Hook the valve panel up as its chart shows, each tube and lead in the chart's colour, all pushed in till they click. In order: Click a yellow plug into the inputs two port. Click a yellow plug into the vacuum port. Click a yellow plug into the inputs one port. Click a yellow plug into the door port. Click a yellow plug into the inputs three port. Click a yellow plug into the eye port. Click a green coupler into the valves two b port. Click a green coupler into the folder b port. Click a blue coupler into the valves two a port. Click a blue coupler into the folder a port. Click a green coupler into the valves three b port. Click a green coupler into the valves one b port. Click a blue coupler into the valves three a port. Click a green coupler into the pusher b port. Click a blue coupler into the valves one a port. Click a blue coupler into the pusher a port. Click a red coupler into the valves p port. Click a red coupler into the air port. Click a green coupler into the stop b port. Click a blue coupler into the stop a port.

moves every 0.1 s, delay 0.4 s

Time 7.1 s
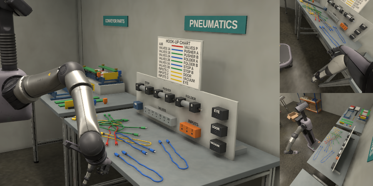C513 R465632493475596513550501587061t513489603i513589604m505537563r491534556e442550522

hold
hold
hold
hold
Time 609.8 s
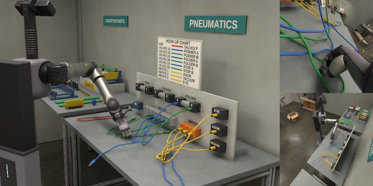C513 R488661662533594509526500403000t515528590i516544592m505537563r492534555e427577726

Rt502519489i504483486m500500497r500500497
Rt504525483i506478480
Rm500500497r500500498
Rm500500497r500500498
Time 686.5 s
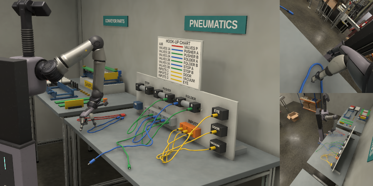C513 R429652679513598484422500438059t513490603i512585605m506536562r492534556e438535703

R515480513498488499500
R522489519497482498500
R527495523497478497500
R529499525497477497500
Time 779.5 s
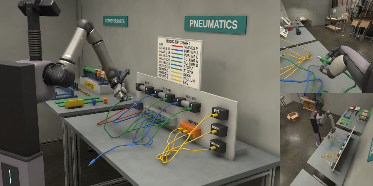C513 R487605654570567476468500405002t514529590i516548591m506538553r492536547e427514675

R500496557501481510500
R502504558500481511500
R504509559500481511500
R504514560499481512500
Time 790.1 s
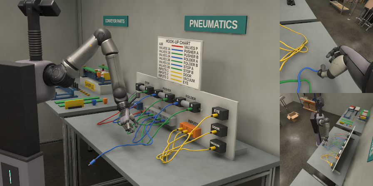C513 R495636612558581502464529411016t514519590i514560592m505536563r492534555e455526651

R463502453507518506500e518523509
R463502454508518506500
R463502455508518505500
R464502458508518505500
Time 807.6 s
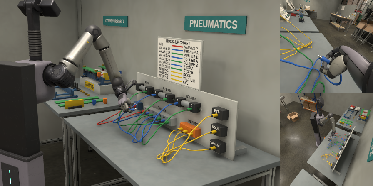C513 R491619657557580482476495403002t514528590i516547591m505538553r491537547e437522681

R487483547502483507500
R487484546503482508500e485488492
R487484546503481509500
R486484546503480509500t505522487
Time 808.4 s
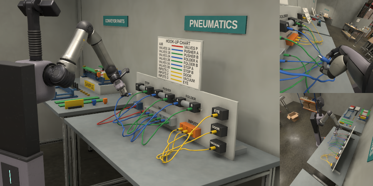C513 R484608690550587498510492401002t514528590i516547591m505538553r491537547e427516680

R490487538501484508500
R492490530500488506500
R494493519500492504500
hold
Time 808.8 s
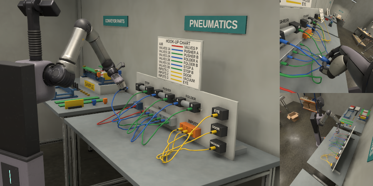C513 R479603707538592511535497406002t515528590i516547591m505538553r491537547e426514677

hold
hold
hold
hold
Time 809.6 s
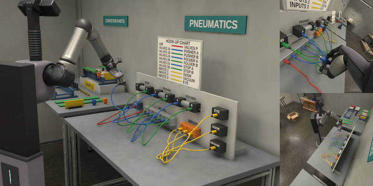C513 R477600716531594515546500411002t515528590i516547591m505538553r491537547e427514676

hold
hold
hold
hold
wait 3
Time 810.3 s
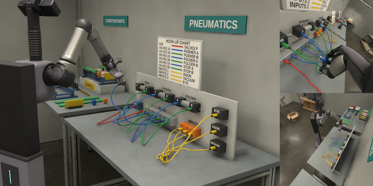C513 R477600716531594516546500411002t515528590i516547591m505538553r491537547e427514676

hold
hold
hold
hold
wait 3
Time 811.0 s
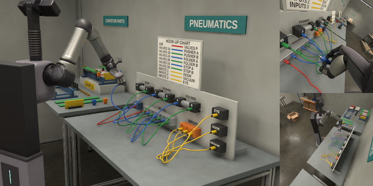C513 R477600716531594516546500411002t515528590i516547591m505538553r491537547e427514676

B501502500
B506511500
B514524500
B521537500
B524543500
B523541500
B518531500
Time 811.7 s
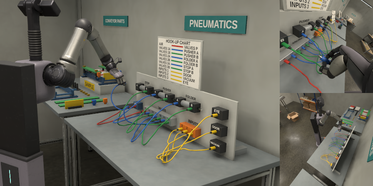C513 R476600717530594516546500411002t515528590i516547591m505538553r491537547e425514680

B510517500
hold
hold
hold
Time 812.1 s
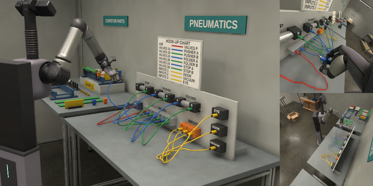C513 R465600736531594515546499411002t515528590i516547591m505538553r491537547e415514696

hold
hold
hold
hold
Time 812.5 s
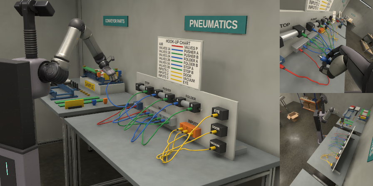C513 R465600737531594516546500411002t515528590i516547591m505538553r491537547e415514698

hold
hold
hold
hold
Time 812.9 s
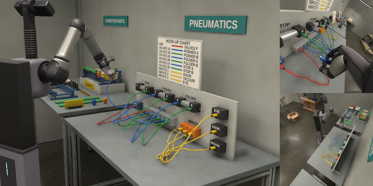C513 R464600737531594515546500411002t515528590i516547591m505538553r491537547e415514698

hold
hold
hold
hold
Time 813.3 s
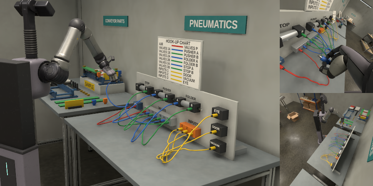C513 R465600737531594516546500411002t515528590i516547591m505538553r491537547e415514698

hold
hold
hold
hold
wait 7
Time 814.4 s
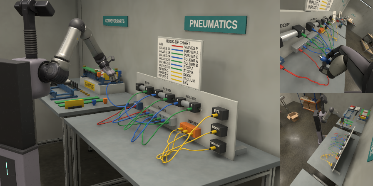C513 R464600737531594516546500411002t515528590i516547591m505538553r491537547e415514698

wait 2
R502503503
R505507505499500501500
R511513510498501503500
R515519515498501505500
R519523519498501505500
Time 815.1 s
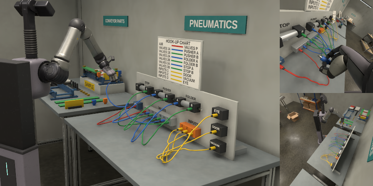C513 R465600737531594516546500411002t515528590i516547591m505538553r491537547e415514698

R521525520498501505500
R522524520498501505500
R522522519498500505500
R521517517498500504500
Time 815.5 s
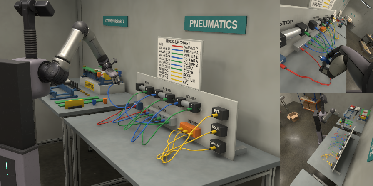C513 R469606742526596513545500411002t515528590i516547591m505538553r491537547e421520703

R519512515
R514506511
R510502507
hold
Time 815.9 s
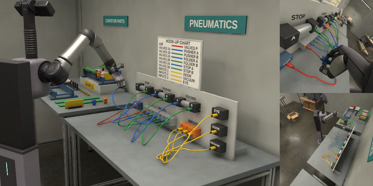C513 R477614748521597510544500410002t515528590i516547591m505538553r491537547e428530710

hold
hold
hold
hold
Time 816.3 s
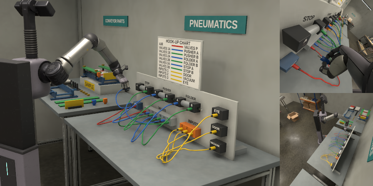C513 R482616751520598510544500410002t515528590i516547591m505538553r491537547e430535712

hold
R498498500
hold
hold
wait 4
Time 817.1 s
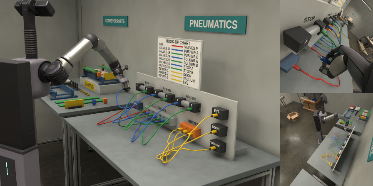C513 R482616751520597510544500410002t515528590i516547591m505538553r491537547e430534712

hold
hold
hold
hold
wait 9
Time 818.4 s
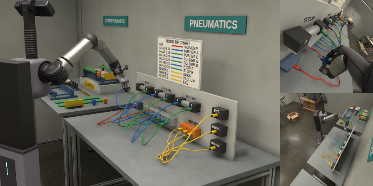C513 R482616751520597510544500410002t515528590i516547591m505538553r491537547e430534712

hold
hold
hold
hold
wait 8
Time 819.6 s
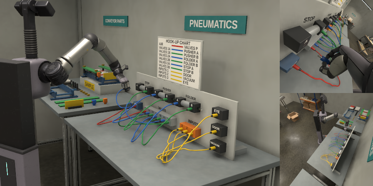C513 R482616751520597510544500410002t515528590i516547590m505538553r491537547e430534712

hold
hold
hold
Rt505522487
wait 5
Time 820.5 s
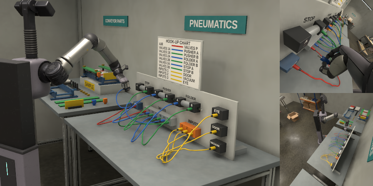C513 R482616751520597510544500410002t515528590i516547590m505538553r491537547e430534712

hold
hold
hold
hold
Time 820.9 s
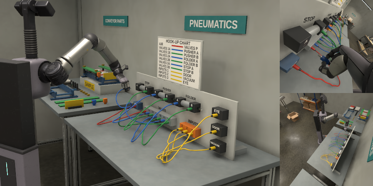C513 R482616751520597510544500410002t516528590i516547590m505538553r491537547e430534712

hold
hold
hold
hold
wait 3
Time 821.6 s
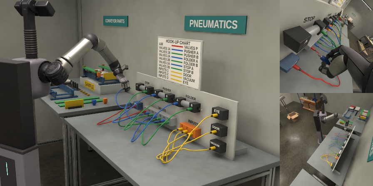C513 R482616751520597510544500410002t517528590i516547590m505538553r491537547e430534712

hold
hold
hold
hold
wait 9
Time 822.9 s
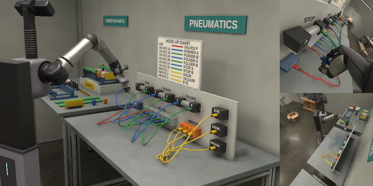C513 R482616751520597510544500410002t517528590i516547590m505538553r491537547e430534712

hold
hold
hold
hold
hold
Rt502523486i505480484
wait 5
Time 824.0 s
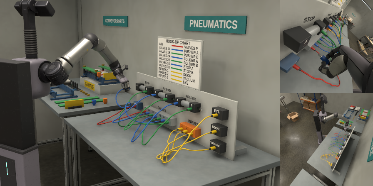C513 R482616751520597510544500410002t517528590i516547590m505538553r491537547e430534712

hold
hold
hold
hold
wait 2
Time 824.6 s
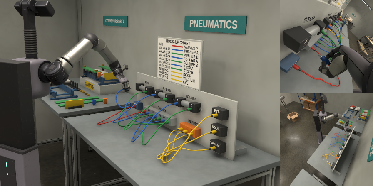C513 R482616751520597510544500410002t516528590i516547590m505538553r491537547e430534712

hold
hold
hold
hold
hold
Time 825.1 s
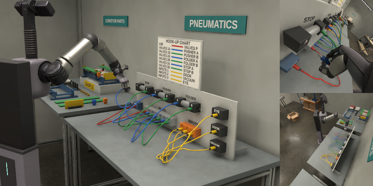C513 R482616751520597510544500410002t516528590i516547590m505538553r491537547e430534712

hold
Rt502523486i505480485
hold
hold
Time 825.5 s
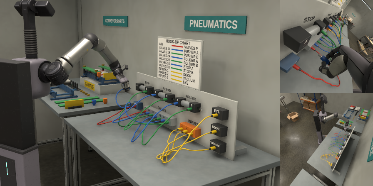C513 R482616751520597510544500410002t516528590i516547590m505538553r491537547e430534712

hold
hold
hold
hold
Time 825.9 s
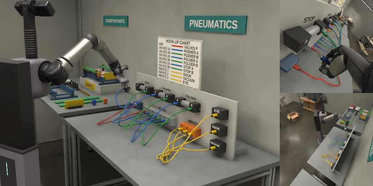C513 R482616751520597510544500410002t515528590i516547590m505538553r491537547e430534712

hold
hold
hold
hold
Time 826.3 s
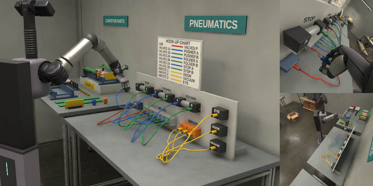C513 R482616751520597510544500410002t515528590i516547590m505538553r491537547e430534712

hold
hold
hold
hold
hold
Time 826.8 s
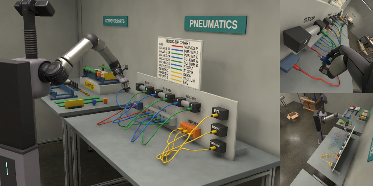C513 R482616751520597510544500410002t515528590i516547590m505538553r491537547e430534712

hold
hold
hold
hold
hold
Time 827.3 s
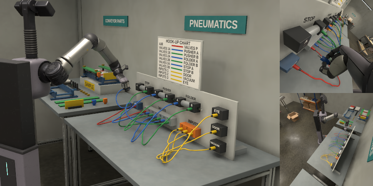C513 R482616751520597510544500410002t515528590i516547590m505538553r491537547e430534712

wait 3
R500499501
R502499502
R503499502
R504500503
R504500503
R505500503
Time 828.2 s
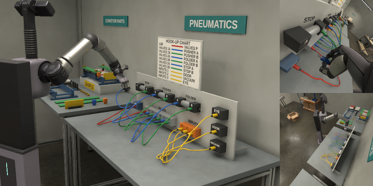C513 R482616752520597510544500410002t515528590i516547590m505538553r491537547e430535712

R505499503
R505499503
R504499503
R504499503
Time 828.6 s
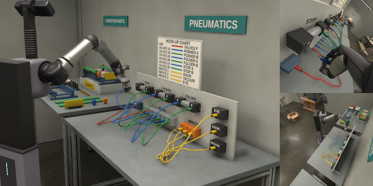C513 R484616753520598510544500410002t514528590i516547590m505538553r491537547e431536713

R504499503
R504499503
R504499503
R504499503
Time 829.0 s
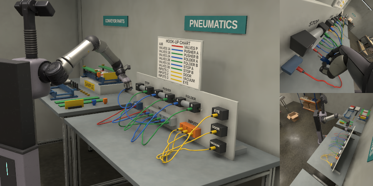C513 R486616754520598510544500410002t514528590i516547590m505538553r491537547e432538714

R504500503
R505500503
R505499503
R505499503
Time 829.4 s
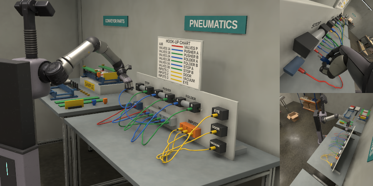C513 R488616755520597510544500410002t514528590i516547590m505538553r491537547e433540714

R504499503
R504499503
R504498503t504523485i505480486
R504499502
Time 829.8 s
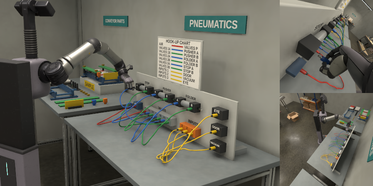C513 R490616756520598510544500410002t514528590i516547590m505538553r491537547e434542715

R504499502
R503499502
R503498503
R503499503
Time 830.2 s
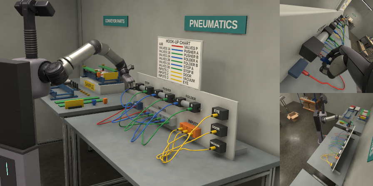C513 R492616757520597510544500410002t514528590i516547591m505538553r491537547e434544716

hold
hold
Rt506521486i505479484
hold
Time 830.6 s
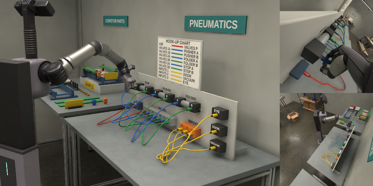C513 R493616757520598510544500410001t513529589i515547591m505538553r491537547e435545716

hold
hold
R502498505502500497500
R503498509503500494500
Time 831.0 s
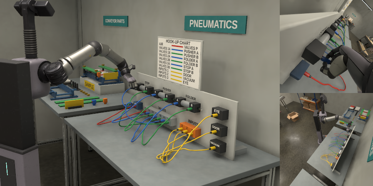C513 R493616758520597510544500410001t513529589i515547591m505538553r491537547e435546716

R505498510504500491500
R506499510504500491500
R507499511504499493500
R507499511t505519489i505478482
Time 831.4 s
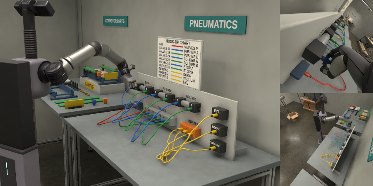C513 R493616758521597511544500410001t514529589i515547591m505538553r491537547e434546717

R506499510501499498500t504521488i506476480
R505497509
hold
R504498509
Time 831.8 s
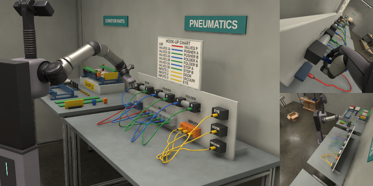C513 R495617760530594515544500410000t514531587i515549593m505538553r491537547e433546718

hold
Ri507474478
hold
R501502503500500500500
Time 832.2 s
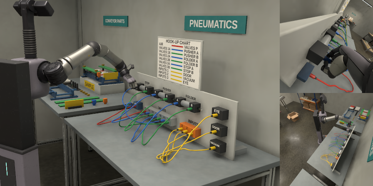C513 R495616760531594515544500410000t513533587i515549594m505538553r491537547e433546718

hold
hold
hold
hold
Rt505520488i507476476
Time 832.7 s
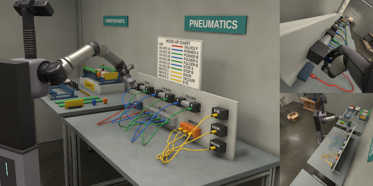C513 R495617760531594515544500410000t513533587i515548594m505539552r491537547e433546718

hold
R500500502500500500500
hold
R501500501
